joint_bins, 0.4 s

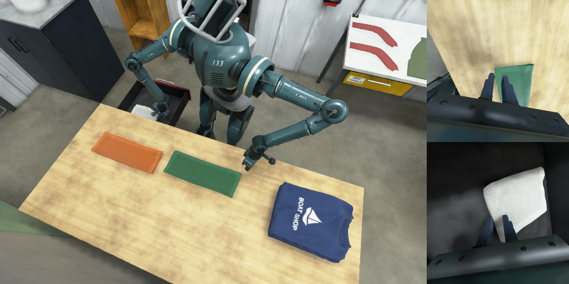R joints 61 41 -147 95 -164 60 97, 279 -394 688, 29 -44 -85, 23 -83 51, 22. L joints 43 100 -84 135 -124 51 139, 258 378 921, 17 0 -98, 98 0 17, 17. Torso joints 493. Base. Camera 652 517 1936, -34 -32 -88, -65 76 -3

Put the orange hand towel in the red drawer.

142 144 126 150 127 119 116 50 128 128 128 128 128 128 128 39 128 128 128 128
